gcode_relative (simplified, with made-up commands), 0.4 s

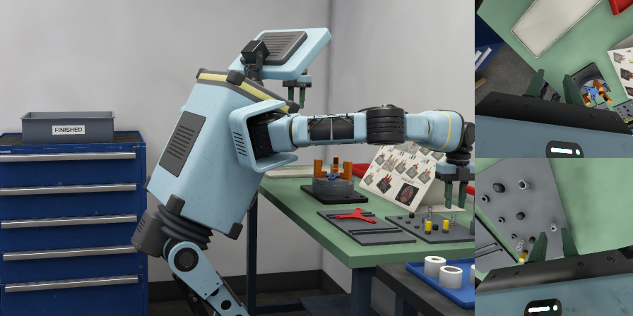R 568 -449 78, 0 0 -100, 96 -27 0, 28. L 455 359 306, 0 0 -100, 49 -87 0, 38. Base. Camera -628 -1768 487, 36 92 -17, 93 -36 1

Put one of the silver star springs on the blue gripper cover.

T1 G91 G1 X-0.6 Y1.3 Z-19.2
